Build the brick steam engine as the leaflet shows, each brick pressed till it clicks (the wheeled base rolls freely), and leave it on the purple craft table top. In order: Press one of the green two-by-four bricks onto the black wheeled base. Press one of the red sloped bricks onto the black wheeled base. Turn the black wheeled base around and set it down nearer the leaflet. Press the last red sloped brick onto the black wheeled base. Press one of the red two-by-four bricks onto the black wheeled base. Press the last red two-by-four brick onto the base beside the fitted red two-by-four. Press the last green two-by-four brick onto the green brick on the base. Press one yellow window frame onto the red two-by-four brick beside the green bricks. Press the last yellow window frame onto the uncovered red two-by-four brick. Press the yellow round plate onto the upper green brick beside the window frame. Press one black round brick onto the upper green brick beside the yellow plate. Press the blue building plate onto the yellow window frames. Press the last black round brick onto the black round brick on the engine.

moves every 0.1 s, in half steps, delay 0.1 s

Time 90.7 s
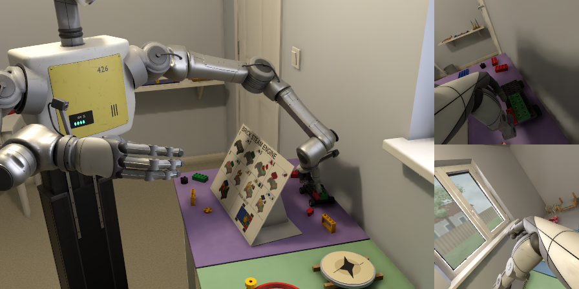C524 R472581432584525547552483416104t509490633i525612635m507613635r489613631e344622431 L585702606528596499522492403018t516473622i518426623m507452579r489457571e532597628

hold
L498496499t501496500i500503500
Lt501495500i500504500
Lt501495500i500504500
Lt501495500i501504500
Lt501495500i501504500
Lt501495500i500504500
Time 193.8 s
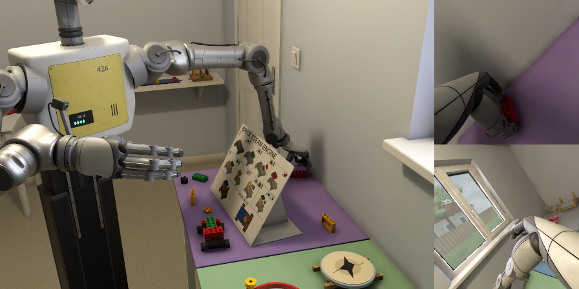C524 R472580432584525547552483416104t509490633i525612635m507613635r489613631e344621431 L579714662501600500400501503036t513485634i517412635m506453576r489456568e527584642

L506450495500502500500t503459488m501500497r500499497
L503434482497512495500t504459488i506541489m501500497r500499497
L495432467494524492500t503459488m500500497r500499497
L488440461492530491500t503459488m500500497r500499497
L485448458490534491500t503459488m500499497r500499498
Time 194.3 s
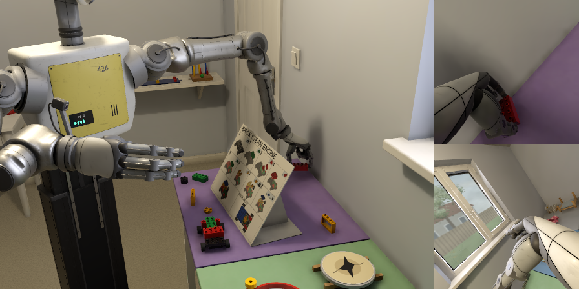C524 R472581432584525547552483416104t509490633i525612635m507613635r489613631e344621431 L580700657505600498401505515036t513484634i519412636m507453570r489455562e525570648

L484454456488536492500t503459488r500499499
L482454455488536492500t503459488
L480454455490536493500t503459488
L480452453490536493500t504459488
L481452451489536495500t504459488
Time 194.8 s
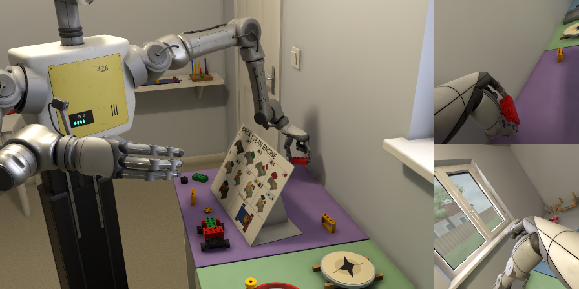C524 R472580432584525547552483416104t509490633i525612635m507613635r489613631e344621431 L576690646509599489410513541037t513484634i519412636m507452568r489454560e521562653

L481454451488538497500t504459488
L479454450488538497500t504459488
L479452450488536497500t504459488
L479452448490536499500t504459488
L479452448490536499500t504459488
